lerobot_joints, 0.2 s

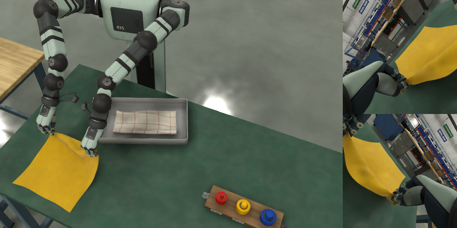R joints 119 9 38 72 42 -1 -12, 676 -150 75, 6 -1 -100, 98 -18 6, 0, tips 13 34 105, 18 43 106, 3 39 105, -11 38 102. L joints 105 -9 33 35 29 -24 -28, 728 33 74, 4 -1 -100, -98 19 -5, 0, tips 14 -31 103, 18 -41 105, 3 -40 106, -10 -38 102. Torso joints 652. Base. Camera 1354 482 1159, -62 -14 -77, -23 97 0
{"right_j1.pos": 118.8, "right_j2.pos": 9.1, "right_j3.pos": 38.0, "right_j4.pos": 72.3, "right_j5.pos": 41.6, "right_j6.pos": -0.6, "right_j7.pos": -12.1, "right_grip.pos": 0, "right_thumb_x.pos": 13.2, "right_thumb_y.pos": 34.0, "right_thumb_z.pos": 105.1, "right_index_x.pos": 18.0, "right_index_y.pos": 43.0, "right_index_z.pos": 105.8, "right_middle_x.pos": 3.0, "right_middle_y.pos": 39.3, "right_middle_z.pos": 105.2, "right_ring_x.pos": -10.7, "right_ring_y.pos": 38.0, "right_ring_z.pos": 102.4, "left_j1.pos": 105.3, "left_j2.pos": -8.9, "left_j3.pos": 33.1, "left_j4.pos": 35.1, "left_j5.pos": 29.3, "left_j6.pos": -23.9, "left_j7.pos": -27.7, "left_grip.pos": 0, "left_thumb_x.pos": 13.8, "left_thumb_y.pos": -30.5, "left_thumb_z.pos": 103.4, "left_index_x.pos": 18.0, "left_index_y.pos": -40.6, "left_index_z.pos": 105.0, "left_middle_x.pos": 3.0, "left_middle_y.pos": -40.2, "left_middle_z.pos": 106.2, "left_ring_x.pos": -10.3, "left_ring_y.pos": -38.1, "left_ring_z.pos": 101.7, "t1.pos": 652.4, "forward.pos": 0.0, "left.pos": 0.0, "turn_left.pos": 0.0}

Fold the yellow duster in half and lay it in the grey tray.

{"right_j1.pos": 121.2, "right_j2.pos": 9.2, "right_j3.pos": 38.1, "right_j4.pos": 72.7, "right_j5.pos": 42.0, "right_j6.pos": -1.5, "right_j7.pos": -12.6, "right_grip.pos": 1, "right_thumb_x.pos": 19.7, "right_thumb_y.pos": 76.1, "right_thumb_z.pos": 75.8, "right_index_x.pos": 14.6, "right_index_y.pos": 15.8, "right_index_z.pos": 89.7, "right_middle_x.pos": 4.4, "right_middle_y.pos": 27.0, "right_middle_z.pos": 96.8, "right_ring_x.pos": -10.7, "right_ring_y.pos": 37.9, "right_ring_z.pos": 102.4, "left_j1.pos": 108.7, "left_j2.pos": -8.0, "left_j3.pos": 34.0, "left_j4.pos": 37.8, "left_j5.pos": 30.0, "left_j6.pos": -23.0, "left_j7.pos": -27.3, "left_grip.pos": 0, "left_thumb_x.pos": 18.4, "left_thumb_y.pos": -67.4, "left_thumb_z.pos": 80.2, "left_index_x.pos": 13.9, "left_index_y.pos": -15.2, "left_index_z.pos": 89.9, "left_middle_x.pos": 4.9, "left_middle_y.pos": -26.3, "left_middle_z.pos": 97.5, "left_ring_x.pos": -10.3, "left_ring_y.pos": -38.0, "left_ring_z.pos": 101.7, "t1.pos": 652.5, "forward.pos": 0.2, "left.pos": 0.0, "turn_left.pos": 0.0}
